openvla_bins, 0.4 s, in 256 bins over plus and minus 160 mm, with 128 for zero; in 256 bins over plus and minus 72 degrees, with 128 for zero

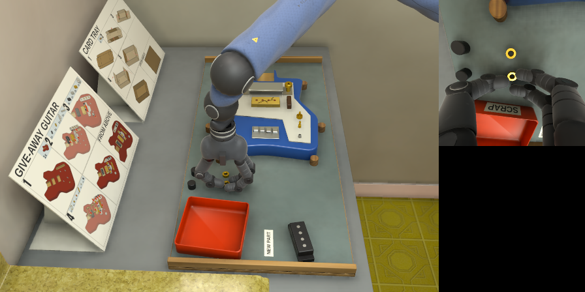R 18 103 1212, 5 74 67, 100 0 -8, 4, tips 0 -16 159, 15 15 161, -15 6 158. Base. Camera 911, -5 -74 -67

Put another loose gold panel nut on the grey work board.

128 131 130 128 128 128 0 128 127 129 128 128 128 128 129 129 128 128 128
